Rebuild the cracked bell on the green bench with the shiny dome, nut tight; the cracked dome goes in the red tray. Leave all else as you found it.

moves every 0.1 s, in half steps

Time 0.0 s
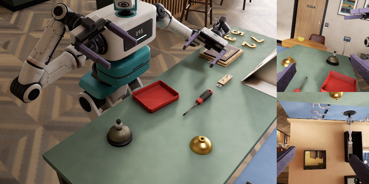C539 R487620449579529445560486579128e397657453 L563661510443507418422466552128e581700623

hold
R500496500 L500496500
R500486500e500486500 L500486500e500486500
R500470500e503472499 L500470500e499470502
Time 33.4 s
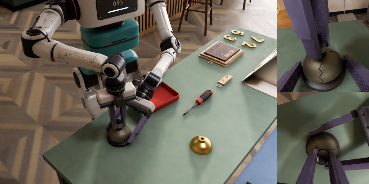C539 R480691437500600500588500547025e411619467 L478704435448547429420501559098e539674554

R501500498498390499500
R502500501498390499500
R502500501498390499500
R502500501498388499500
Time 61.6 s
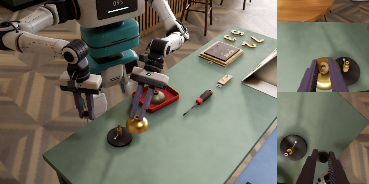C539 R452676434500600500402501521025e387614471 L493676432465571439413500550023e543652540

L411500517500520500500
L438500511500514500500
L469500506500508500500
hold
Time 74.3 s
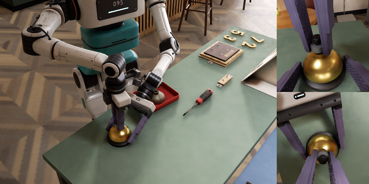C539 R480691437500600500538500407025e411617467 L478704435447547429420501560098e537676554

R498502499501600498512
R500502500501570498500
R498502499500534500500
R500500500500512500500
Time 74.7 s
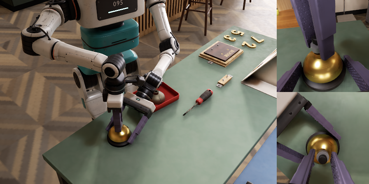C539 R480691437500600500495500400037e411617467 L478704435447547429420501560098e537676554

hold
hold
hold
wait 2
R500500500500454500500
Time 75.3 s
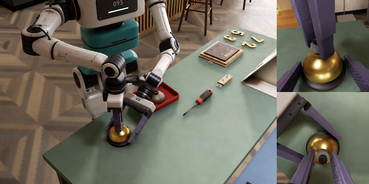C539 R480691437500600500499500400037e411617467 L478704435447547429420501560098e537676554

R500500500500406500500
R500500500500390500500
R500500500500390500500
R500500500498390499500
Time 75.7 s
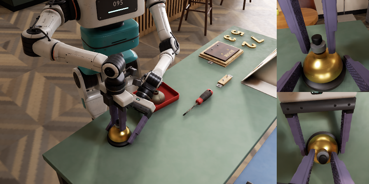C539 R480691437500600500573500432037e411618467 L478704435447547429420501560098e537676554

R501498498498390499500
R501498498498390499500e500494500
R500500500500390500500
R500500500500390500500
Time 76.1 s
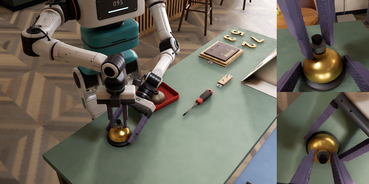C539 R480691437501600500600499508037e411618467 L478704435447547429420501560098e537676554

R500500500498392499500
R500500500498392499500
R500500500497390501500
R500500500499390502500
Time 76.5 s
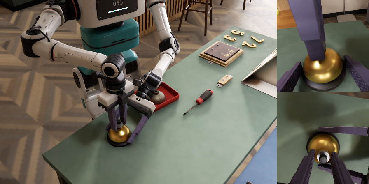C539 R480691437501600499561500579037e411619467 L478704435447547429420501560098e537676554

R502500501500390500500
R500500500500390500500
R500500500500390500500
R500500500500390500500e497496501
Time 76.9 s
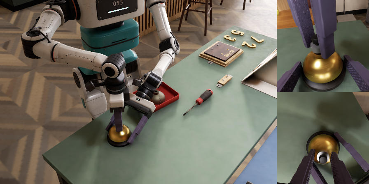C539 R480691437501600500482500598037e411620467 L478704435447547429420501560098e537676554

R500500500498390499500
R500500500498390499500
R500502500499390502500
R500500500499390502500
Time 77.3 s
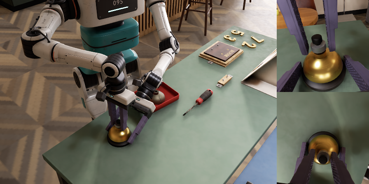C539 R480691437501600500415501552037e411619467 L478704435447547429420501560098e537675554

R500500500500390500500
R500500500500390500500
R500500500500390500500
R500500500498390499500
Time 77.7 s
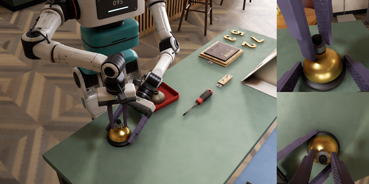C539 R480691437501600500404501472037e411620467 L478704435447547429420501560098e537675554

R500500500498398499463
R500500500499430502500
R500500500499466502500
hold
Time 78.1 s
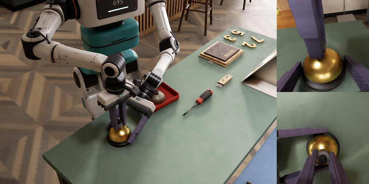C539 R480691437501600500426500433025e411621467 L478704435447547429420501560098e537675554

R500500500500498500500
hold
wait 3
R500500500500546500500e500492500 Le500502500
R500500500500592500500
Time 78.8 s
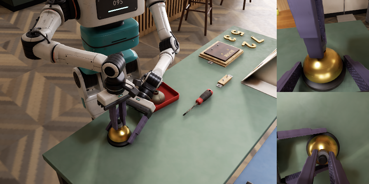C539 R480691437501600500417500444025e411620467 L478704435447547429420501560098e537675554

R500500500500608500500
R500500500501610498500
R500500500501610498500
R500500500503610499500
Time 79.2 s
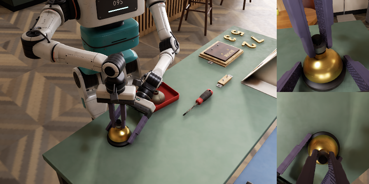C539 R480691437500600499403500523025e411620467 L478704435447547429420501560098e537675554

R500500500501610498500
R500500500501610498500e500492500
R501500498501610498500
R501500498501610498500
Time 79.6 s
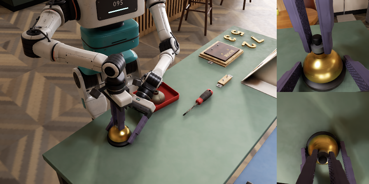C539 R480691437500600500452500588025e411619467 L478704435447547429420501560098e537676554

R501500498501610498500
R501500498501610498500
R501500498501610498500
R501500498501610498500
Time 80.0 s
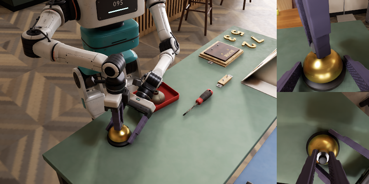C539 R480691437500600500533500594025e411619467 L478704435447547429420501560098e537676554

R501500498501610498500
R501500498501610498500
R501500498501610498500e500490500
R501500498501610498500
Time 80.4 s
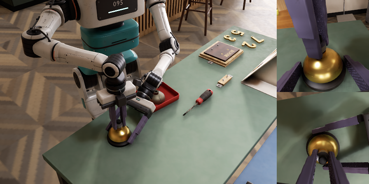C539 R480691437500600500592500539025e411618467 L478704435447547429420501560098e537676554

R501500498501610498500
R501500498501610498500
R501500498501610498500
R501500498501610498500
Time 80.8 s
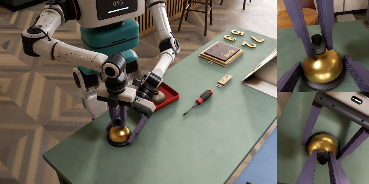C539 R480691437500600500591500458025e411618467 L478704435447547429420501560098e537676554

R501500498501610498500
R501500498501610498500
R501500498500610500500
R499500497500604500512
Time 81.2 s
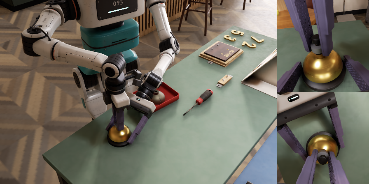C539 R480691437500600500530500404025e411617467 L478704435447547429420501560098e537676554

R499500497501570498500
R498500499500534500500
R500500500500512500500
hold
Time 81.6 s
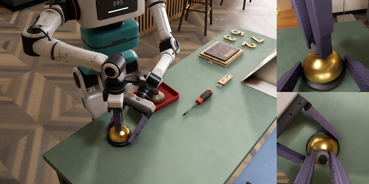C539 R480691437500600500495500400037e411617467 L478704435447547429420501560098e537676554

R500500500
R500500500500500500500
hold
hold
R500500500500454500500
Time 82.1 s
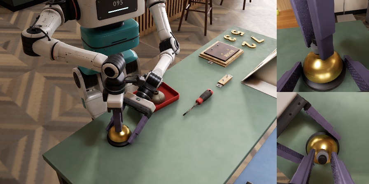C539 R480691437501600500495500400037e411617467 L478704435447547429420501560098e537676554

R500500500500406500500e500498500
R500500500498390499500
R500500500498390499500
R500502500499390502500
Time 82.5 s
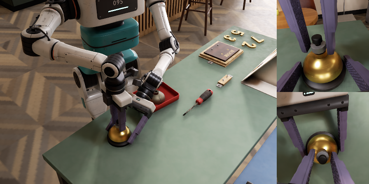C539 R480691437501600500566499425037e411618467 L478704435447547429420501560098e537675554

R500500500499390502500
R500500500498390499500
R500500500498390499500
R500500500500390500500
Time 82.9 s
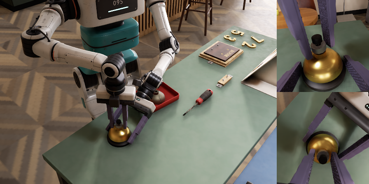C539 R480691437501600499600499498037e411619467 L478704435447547429420501560098e537675554

R500500500500390500500
R500500500500392500500e502494501
R500500500500392500500
R500498500498390499500
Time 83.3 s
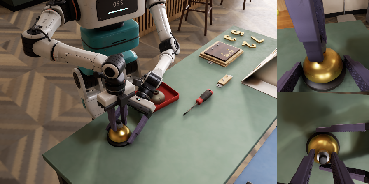C539 R480691437500600500569500573037e411618467 L478704435447547429420501560098e537676554

R500498500498390499500
R500502500500390500500
R500502500500390500500
R500500500500390500500
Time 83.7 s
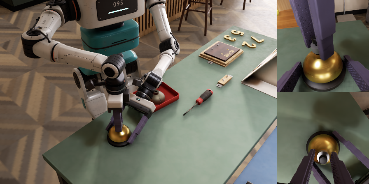C539 R480691437501600500492500600037e411619467 L478704435447547429420501560098e537676554

R500498500497390501500
R500500500497390501500e503496499
R500500500500390500500
R500500500500390500500
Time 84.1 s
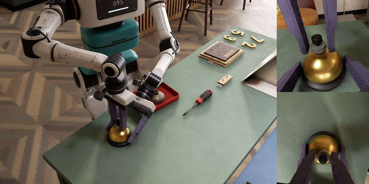C539 R480691437501600500420501561037e411619467 L478704435447547429420501560098e537675554

R500502500500390500500
R500500500500390500500
R500500500497390501500
R500500500497390501500
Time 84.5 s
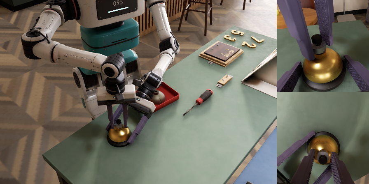C539 R480691437501600500402501481037e411620467 L478704435447547429420501560098e537675554

R500500500500398500463
R500500500500430500500
R500500500500466500500
hold
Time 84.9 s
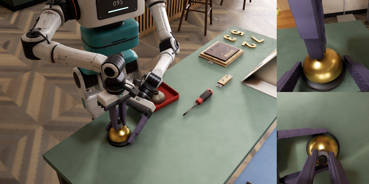C539 R480691437501600500425501433025e411621467 L478704435447547429420501560098e537675554

R500500500500498500500
hold
hold
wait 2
R500500500500546500500e502492501 Le500500500
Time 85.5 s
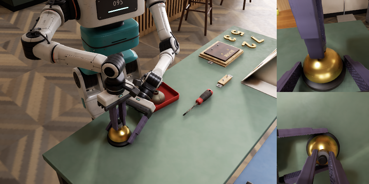C539 R480691437501600500423501436025e411621467 L478704435447547429420501560098e537675554

R500500500500594500500
R500500500500608500500
R500500500502608501500
R500500500503610499500
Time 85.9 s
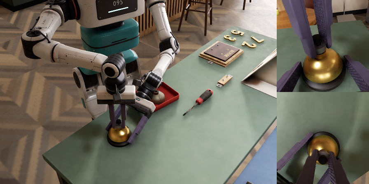C539 R480691437500600500401500512025e411620467 L478704435447547429420501560098e537675554

R500500500501610498500
R500500500501610498500
R500500500503610499500e500494500
R500500500501610498500
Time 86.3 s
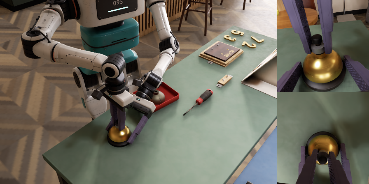C539 R480691437500600500443500582025e411619467 L478704435447547429420501560098e537675554

R500500500501610498500
R501500498501610498500
R501500498501610498500
R501500498501612498500
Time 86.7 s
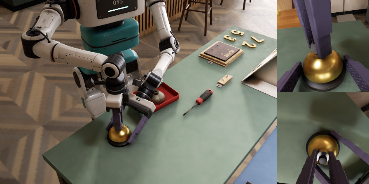C539 R480691437500600500523500597025e411619467 L478704435447547429420501560098e537675554

R501500498501612498500e500494500
R501500498501610498500
R501500498501610498500
R501500498501610498500
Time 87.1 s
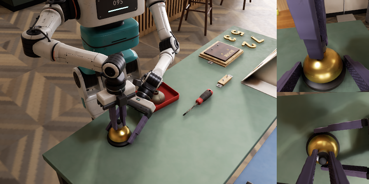C539 R480691437500600500588500548025e411619467 L478704435447547429420501560098e537675554

R501500498501610498500
R501500498501610498500
R501500498501610498500
R501500498501610498500e497494501
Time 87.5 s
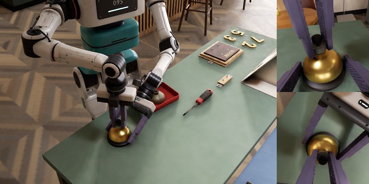C539 R480691437500600500595500467025e411619467 L478704435447547429420501560098e537675554

R501500498501610498500
R501500498501610498500
R499500497501610498500
R499500497501610498500
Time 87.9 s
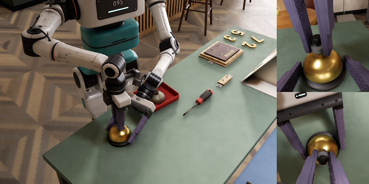C539 R480691437501600500539500408025e411618467 L478704435447547429420501560098e537675554

R499500497500604500512
R499500497500572500500e502490501
R498500499500534500500
R500500500500512500500
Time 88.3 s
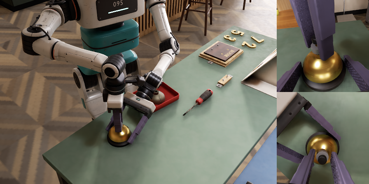C539 R480691437500600500495500400037e411617467 L478704435447547429420501560098e537676554

hold
hold
hold
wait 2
R499500502500452500500
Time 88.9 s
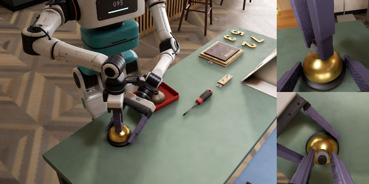C539 R480691437500600500499500400037e411617467 L478704435447547429420501560098e537676554

R499500502500406500500
R500500500500392500500
R500500500500392500500
R500500500498390499500
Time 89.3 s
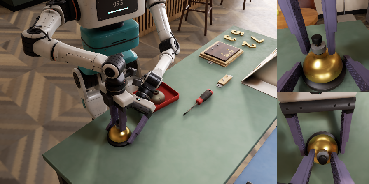C539 R480691437501600500573500431037e411618467 L478704435447547429420501560098e537676554

R500498500498390499500
R500498500498390499500
R500500500500390500500
R500502500499390502500e504496500
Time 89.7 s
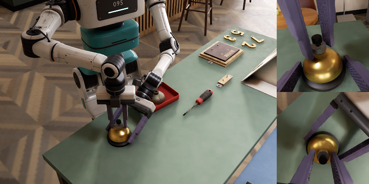C539 R480691437501600500600499508037e411619467 L478704435447547429420501560098e537676554

R501500498498390499500
R501500498498390499500
R500502500500390500500
R502500501500390500500
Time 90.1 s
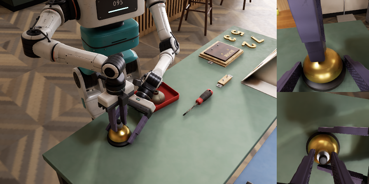C539 R480691437501600500561499580037e411619467 L478704435447547429420501560098e537675554

R500498500498390499500
R498500499498390499500
R500500500499390502500
R500500500499390502500
